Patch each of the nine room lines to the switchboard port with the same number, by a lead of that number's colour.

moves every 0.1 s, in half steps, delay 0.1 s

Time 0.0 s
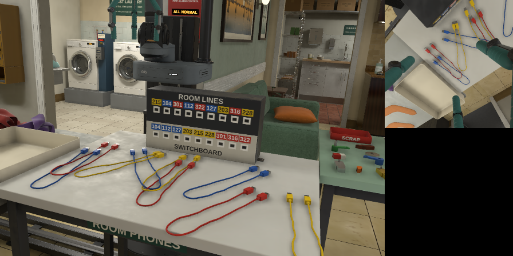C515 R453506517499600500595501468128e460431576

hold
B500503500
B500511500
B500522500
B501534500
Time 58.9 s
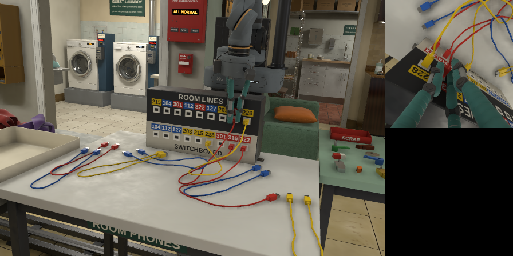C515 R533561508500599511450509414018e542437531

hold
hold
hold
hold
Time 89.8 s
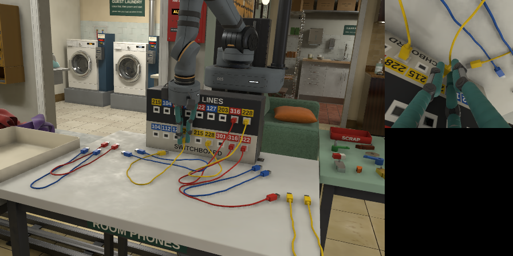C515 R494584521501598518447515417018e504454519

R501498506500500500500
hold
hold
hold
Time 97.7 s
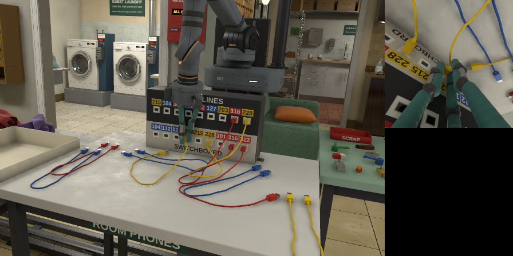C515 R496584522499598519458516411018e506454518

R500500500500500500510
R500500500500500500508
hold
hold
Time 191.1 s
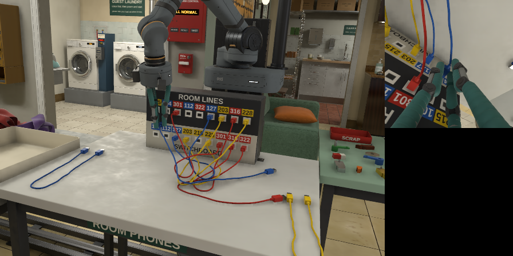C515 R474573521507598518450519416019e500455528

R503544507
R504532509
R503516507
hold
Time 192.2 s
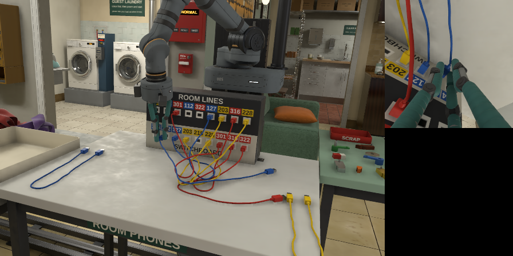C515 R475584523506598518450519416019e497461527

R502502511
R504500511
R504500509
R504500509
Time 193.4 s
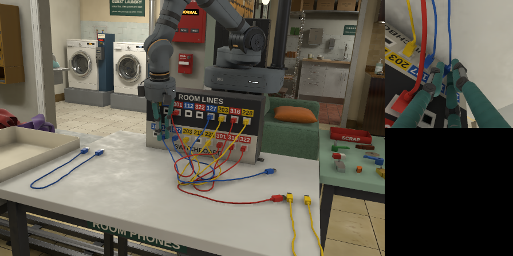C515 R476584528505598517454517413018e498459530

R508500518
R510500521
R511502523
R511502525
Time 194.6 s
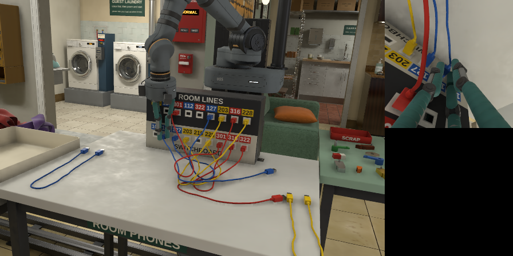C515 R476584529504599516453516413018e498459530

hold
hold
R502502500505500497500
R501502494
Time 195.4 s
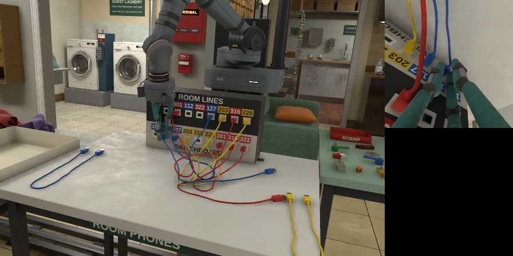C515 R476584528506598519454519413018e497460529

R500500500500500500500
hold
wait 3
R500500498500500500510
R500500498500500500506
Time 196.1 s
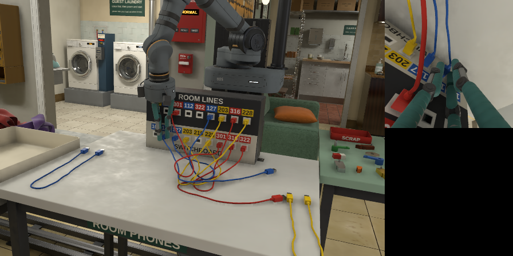C515 R476584528506598519454519413018e497460529

hold
hold
hold
hold
R495484487498500500500
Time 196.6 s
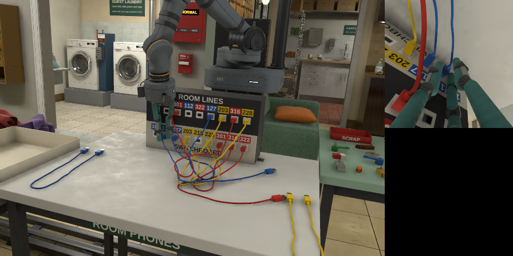C515 R476584528506598519454519413024e497460529

R487468475
R475466476
R461474481500502500506
R438484482500504502500
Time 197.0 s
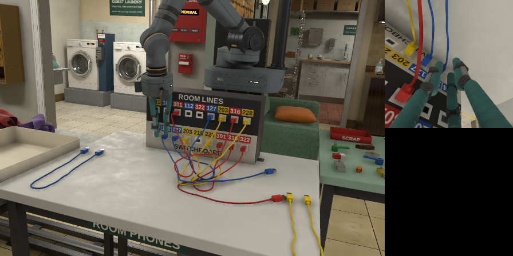C515 R472578524506598518454519413024e497458529

R418492481500506502500
R408496479500508500500
R405500476500508502500
R405506476499510504500
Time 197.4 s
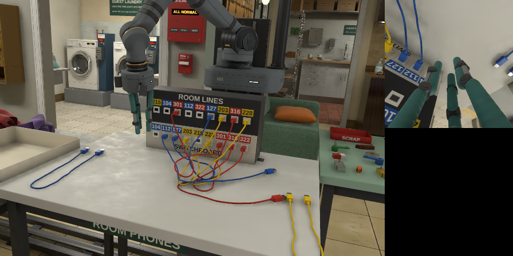C515 R457576520506598518450519416031e488461528

R407512477499510504500
R411522478498508502500
R418530481498508502500
R432532484497506503500
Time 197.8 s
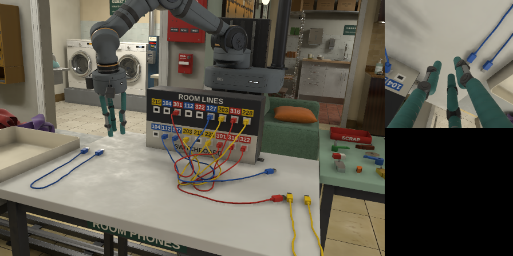C515 R434580515506598518443518420030e470476526

R448528486497504503500
R463522490
R475518494
R486510497
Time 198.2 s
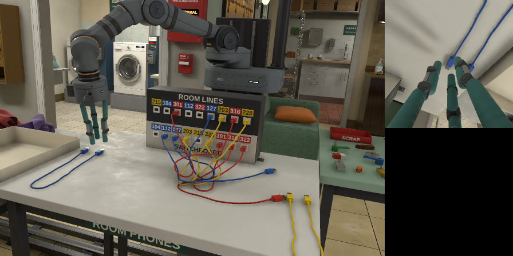C515 R424585512506598517441517421030e465484526

hold
hold
hold
R500510502502502500500
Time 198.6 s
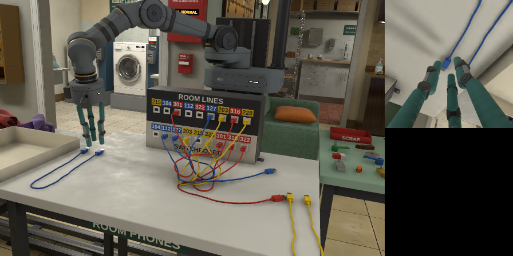C515 R423586512505598517441517421030e463485526

R499520504502502502500
R499526504502502502500
R499524504502504502500
R499522504
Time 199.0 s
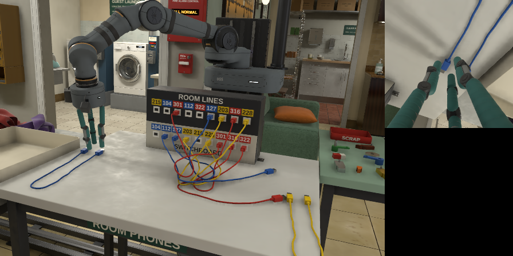C515 R423590513504598518439517422030e463489526

R497520503
R498516502
R500514500
R500512498
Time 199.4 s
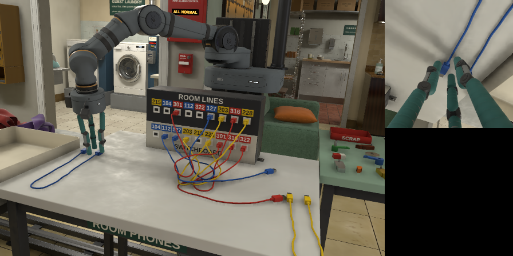C515 R422595514504598518438517423030e463491526

R500510500
hold
R500502500500500500480
R500502500502496500500
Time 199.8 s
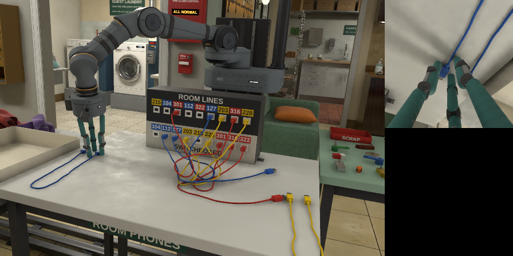C515 R422596513504598518438517423030e462492525

R502502500502494500500
R502500500500496500500
hold
hold
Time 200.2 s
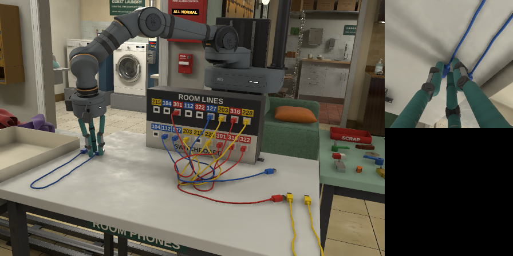C515 R423596513503598519441517421021e463492525

hold
hold
hold
hold
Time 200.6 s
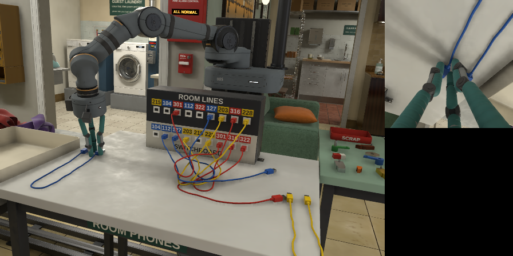C515 R422596513503598518441517421019e463492525

R504478501
R514454503500498500500
R529434507500496500500
R547426511502496498500
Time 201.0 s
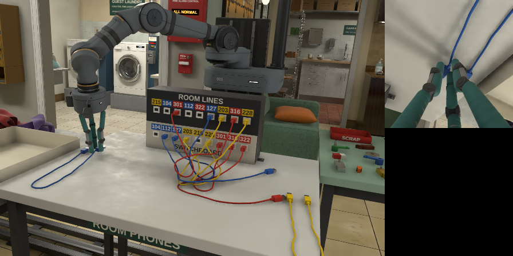C515 R424590514503598518441516421019e467483526

R566434517502494498500
R579450522503492497500
R591470525503492497500
R595488526505494497500
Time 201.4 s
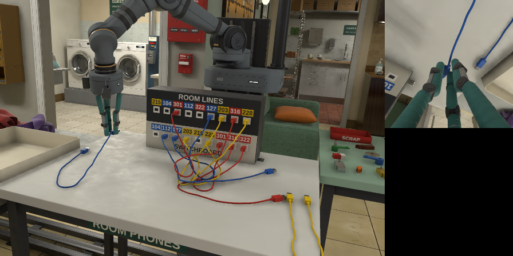C515 R437577517502598518445516418019e477469527

R593502525504496499500
R587512524502496498500
R569526522
R549534517
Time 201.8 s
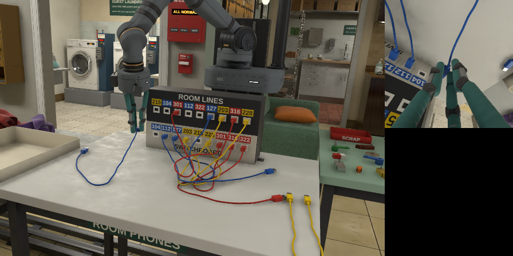C515 R457577522502598520449518416019e490461528

R529532515
R515524514
R506512510
hold
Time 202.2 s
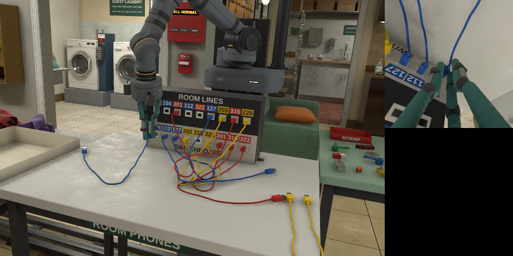C515 R465584526503598520449518416019e492462528

R500500500
hold
hold
hold
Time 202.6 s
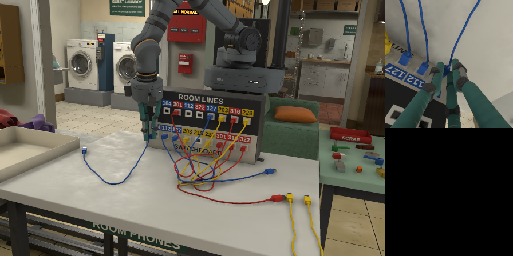C515 R465584526503598520449518416019e492463528

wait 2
R502500502
R503500507500498500500
R502500509
R502500511
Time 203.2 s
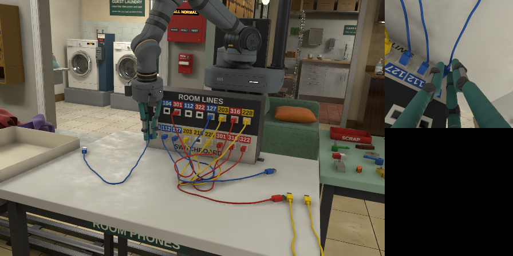C515 R465584527503598520449518416019e492462528

R504500511
R504500509500498500500
R505500507
R504500509500496500500
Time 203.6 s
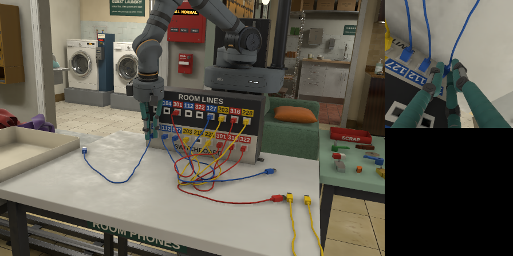C515 R466584529502598520450518415019e492462529

R506500512
R507500514
R508500518
R509500523504500499500
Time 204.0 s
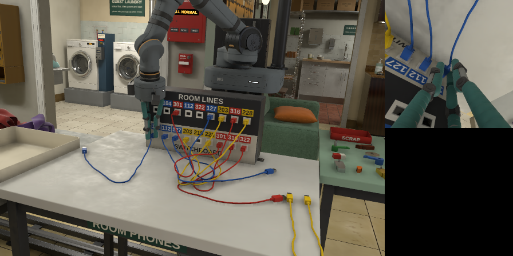C515 R466584529501598518452516414018e493460531

R510502527
R511502531
R512502536
R516502538
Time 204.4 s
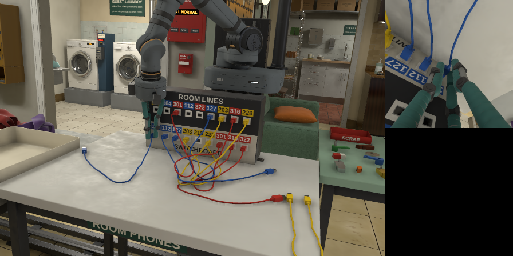C515 R466584529500598518453515413018e494460531

R514500530
R512500527
R512500527
R514500530
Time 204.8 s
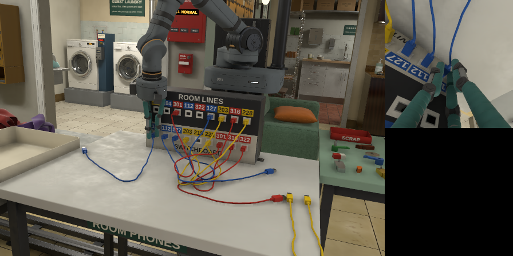C515 R467584532500598518453516413018e494459532

R513500532
R515500534
R516500538
R501498506500500500500
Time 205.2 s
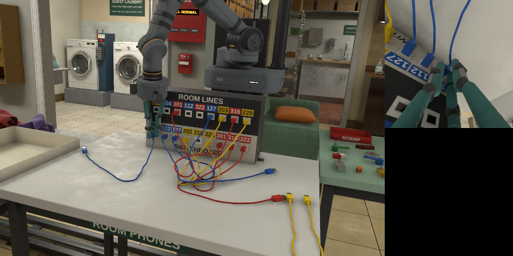C515 R467584532499599517453514413018e494459533

hold
hold
hold
R501498506
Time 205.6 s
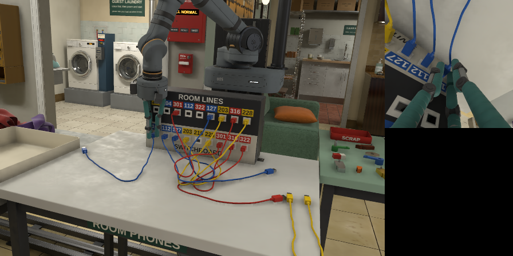C515 R467584532499599516453514413018e493459533

hold
R499498504
R498498498
R497498495
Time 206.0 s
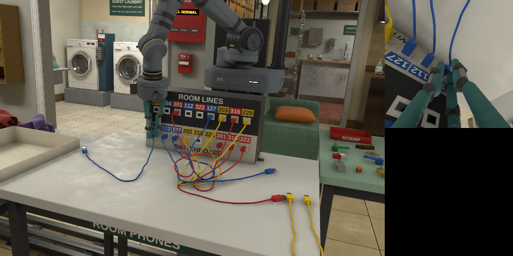C515 R467584532499599517453514413018e493460532

hold
R497496493
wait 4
R500500500500500500500
hold
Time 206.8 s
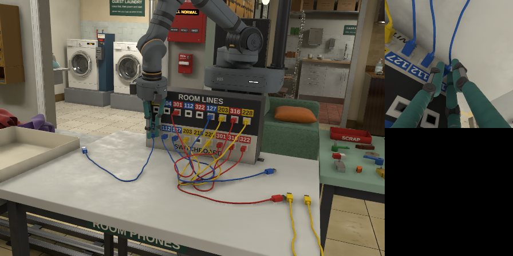C515 R467584532500598517453515413018e493460532

hold
hold
R500500498500500500510
R500500498500500500508
hold
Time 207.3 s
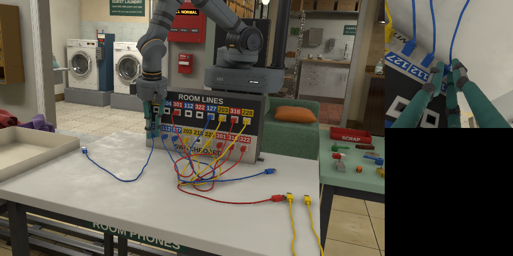C515 R467584532500598517453515413024e493460532

hold
hold
hold
R493482486498500502500
R481466473
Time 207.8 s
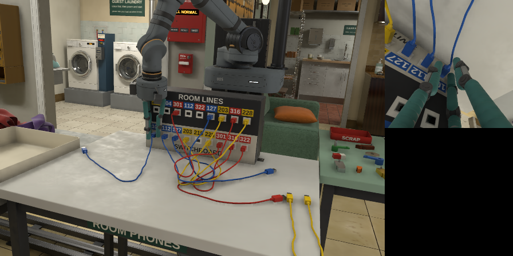C515 R467584531500598517453515413026e493460532

R457464472500494500500
R430472474500488498504
R416484475498480498500
R411494478498474500500
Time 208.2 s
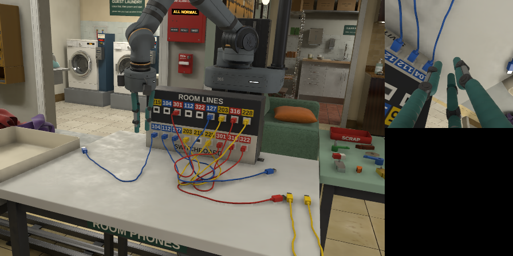C515 R453576525499599517461515409030e488459531

R414500480498470500500
R419502479498466500500
R419506479498466500500
R418512481496468499500
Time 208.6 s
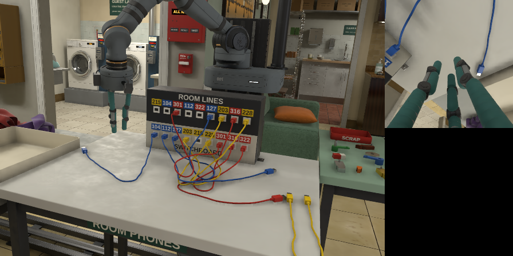C515 R437576521496599516481515403030e480463530

R422522482496470499500
R426528481498472500500
R436530483498478502500
R448528486498486502500
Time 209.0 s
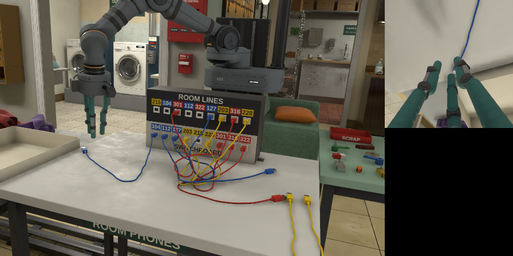C515 R420581517495599514503514401030e468473530

R463522492
R475516494498498502500
hold
R497502497
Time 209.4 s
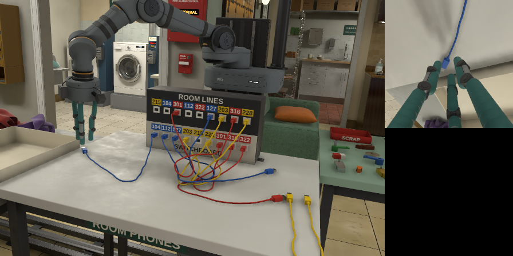C515 R412586515494599512508513401030e461481530

hold
hold
R499510504500498500500
R501520506500496500500
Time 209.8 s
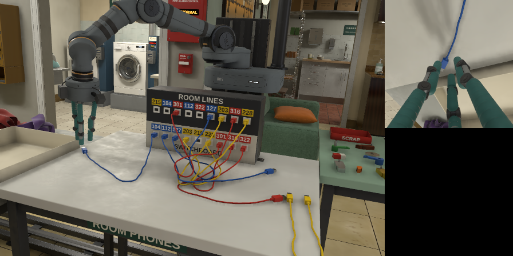C515 R412586515493599512508512401030e461481530

R501526506502496500500
R501524504502496500500
R499524504500496500500
R499522504
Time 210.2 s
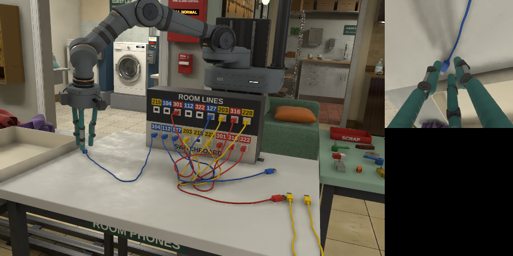C515 R412591516493599513511513402030e460484530

R498518502
R500514500
R500512500
R500508500
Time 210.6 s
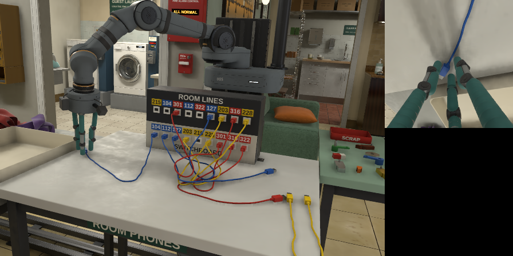C515 R412595517493599512512513402030e459487530

R500504500
R500502500500498500479
R500500500500496500500
R500500500500494500500
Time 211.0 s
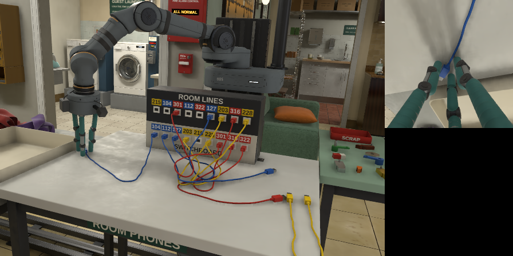C515 R412596517493599512513513402027e459488530

hold
R500500500500498500500
hold
hold
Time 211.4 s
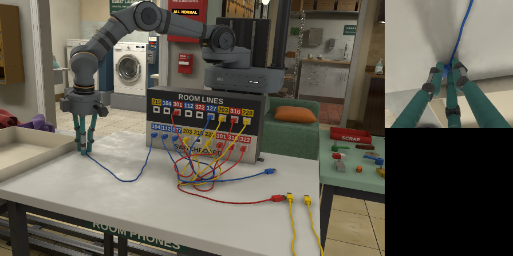C515 R412596517493599512515513402020e459487530

hold
hold
hold
hold
R512482501
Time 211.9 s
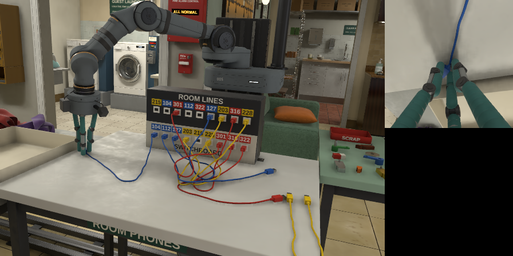C515 R412596517493599512515513402019e459487530

R526462502500504500500
R551450503500514500500
R572450506502524498500
R580454508502530498500
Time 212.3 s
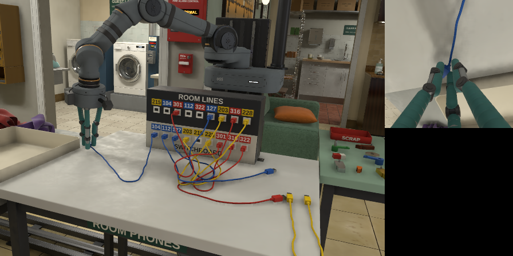C515 R420588517493599512508512401019e467475529

R576458507502534498500
R572462506503536497500
R570464506503536497500
R570466506502534498500
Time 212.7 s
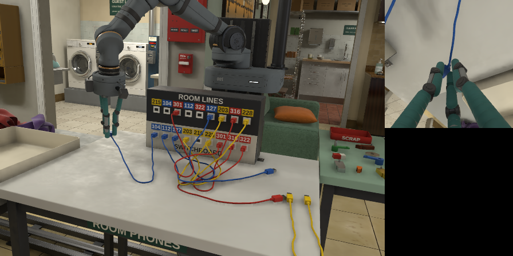C515 R437579518497599514483513402019e479464529

R572464506502534498500
R579460506502534498500
R583458506502532498500
R585456507500524498500
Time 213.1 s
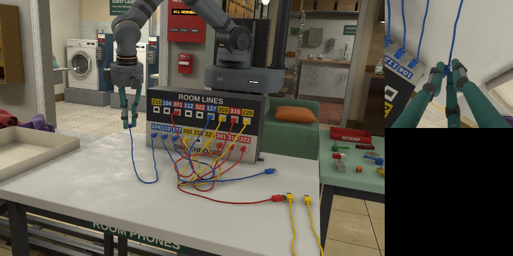C515 R451572519500599515461513409019e488457530

R582460508500516498500
R570468510
R555476509
R539488509
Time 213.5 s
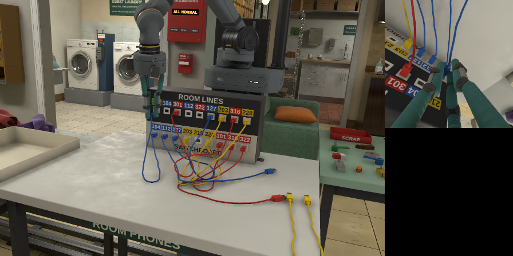C515 R468563521502599514450513415019e502448533

R524500510
R513502507
hold
hold
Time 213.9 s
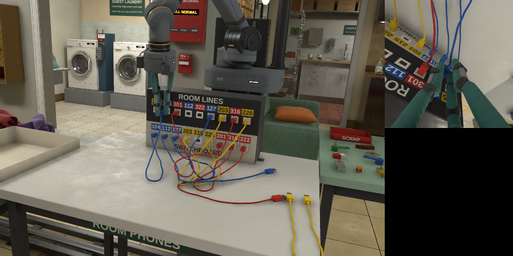C515 R475562523503599515450514415019e507445534

hold
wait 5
R501500504
R500502508500502500500
R500502510
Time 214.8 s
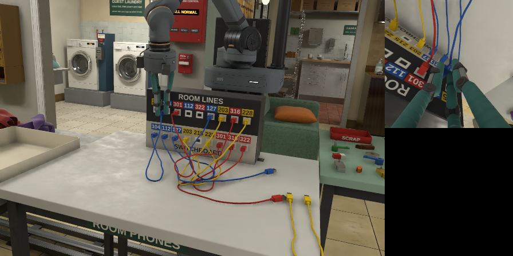C515 R475562523503599515450514415019e507445534

R502500511
R504500511
R504500509502498500500
R504500509
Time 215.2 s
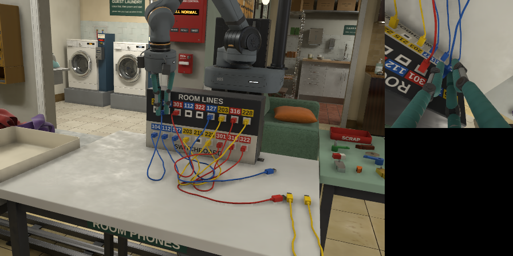C515 R475562526503599515449514415019e507445536

R506500510500498500500
R506498512500496500500
R507500514
R507500514
